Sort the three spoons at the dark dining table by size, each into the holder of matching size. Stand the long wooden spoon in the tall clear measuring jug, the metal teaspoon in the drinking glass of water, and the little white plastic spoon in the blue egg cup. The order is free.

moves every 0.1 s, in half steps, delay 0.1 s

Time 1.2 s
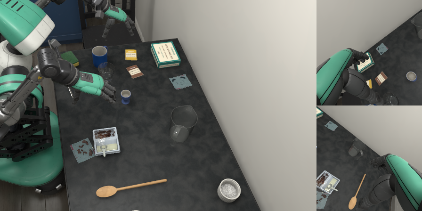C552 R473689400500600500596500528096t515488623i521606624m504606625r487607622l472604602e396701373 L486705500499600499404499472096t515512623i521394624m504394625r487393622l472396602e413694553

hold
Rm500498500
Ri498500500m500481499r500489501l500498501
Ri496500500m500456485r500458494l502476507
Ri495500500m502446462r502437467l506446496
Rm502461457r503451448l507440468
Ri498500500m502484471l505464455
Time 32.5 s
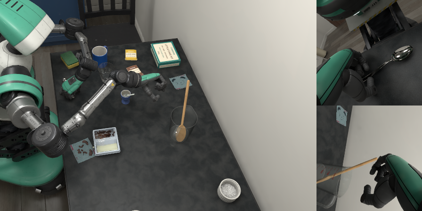C552 R536736446572558463548496588016t517525606i517569608m507543574r490540566l479539560e437724380 L427799488499600499587501548008t518470606i518437607m506457574r490460566l479461559e421763573

hold
R500500500 Li499498502
Lt500502501
L500504500t500502502i499497503
hold
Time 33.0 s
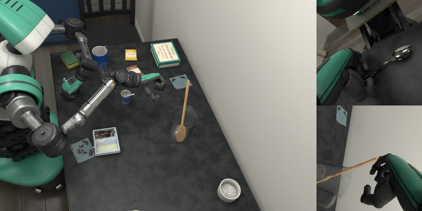C552 R535736446572558463548496588016t517525606i517569608m507543574r490540566l479539560e437724380 L427799488499600499587501548009t517470605i518436606m506457574r490460566l479461559e421763573

hold
L500504500i499496503
hold
Lt501502502
Lt501499501i500501502
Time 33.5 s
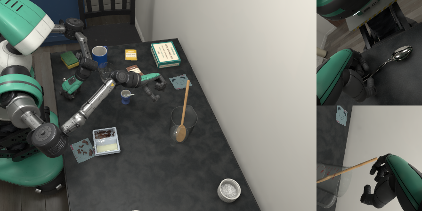C552 R535736446572558463548496588016t517525606i517569608m507543574r490540566l479539560e437724380 L427799488499600499587501548009t517470606i518436607m506457574r490460566l479461559e421763573

Lt500496500i500504501
Lt500495500
Li501505500
Li500505501
Lt500498500
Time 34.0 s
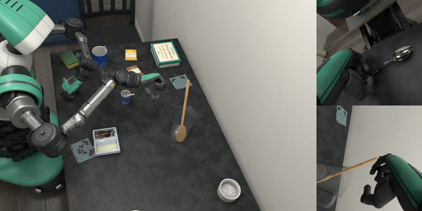C552 R535736446572558463548496588016t517525606i517569608m507543574r490540566l479539560e437724380 L427799488499600499587501548002t517466606i518441607m506457574r490460566l479461559e421763573

Lt500498500i500504501
Lt500498500i500504501
Lt500497500i500504500
Lt500500499i500501499m500500499
Lt501498498i501503498m500500497r500500498l500500498
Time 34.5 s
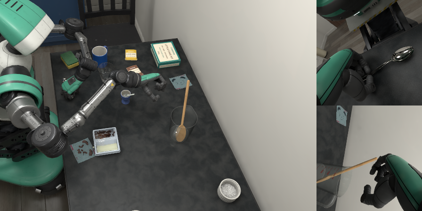C552 R535736446572558463548496588016t517525606i517569608m507543574r490540566l479539560e437724380 L427799488499600499587501548000t517464607i519444608m506457574r490460566l479461559e421763573

Lt501495497i501505497r500500497
L502502502m500500497r500500497l501500497
L502490502m500500497r500500497e504488502
L502476500i501506498m500500497r500500497l501499498
L500456500m500500497r500500497l500500498
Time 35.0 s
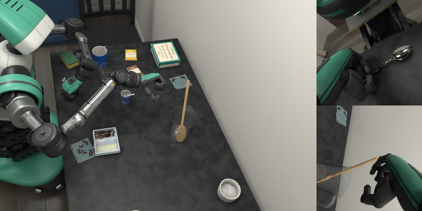C552 R535736446572558463548496588016t517525606i517569608m507543574r490540566l479539560e437724380 L427798488499600499587501548000t518464606i519445607m506456570r490460562l479461556e422763573

L500442500t500495498m500500497r500500497l500500498
L506428501496500498500
L515420505494500497500t500497499i501503499m500500497r500499498l500499498
L529418509487500493500e503464510
L544420516481498490500t500496498m500499500r499498500l500499500
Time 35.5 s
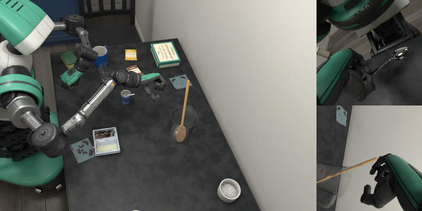C552 R535736446572558463548496588016t517525606i517569608m507543574r490540566l479539560e437724380 L429782488501600497587501549000t518464606i519446608m506456566r490460559l479460553e424756572

L554424521477498486500i500504497r499499500
L562428522474498484500t500495497i500505497m500499500r500499499l500499500
L566430522472498485500m500500498l500500499
L567432524472500485500m500500498r500499498l500500498e495484511
L567436524472500483500e495484511
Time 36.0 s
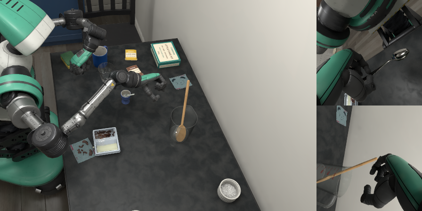C552 R535736446572558463548496588016t517525606i517569608m507543574r490540566l479539560e437724380 L445762493513596475587501550000t518464606i519446608m506455565r490458558l478459553e422750576

L571440523470498481500e497488506
L575450525468498481500
L579462527468498479500
L585478528466498477500
L583488528466498479500
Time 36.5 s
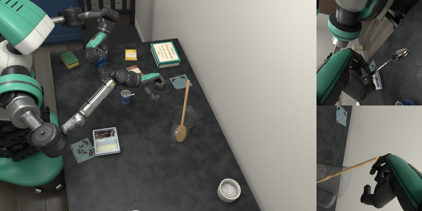C552 R535736446572558463548496588016t517525606i517569608m507543574r490540566l479539560e437724380 L465746499529581449586501550000t518464606i519446608m507455563r490457556l478459551e422749578

L552496517479498486500
L518498504
L500498500
Le497494506
hold
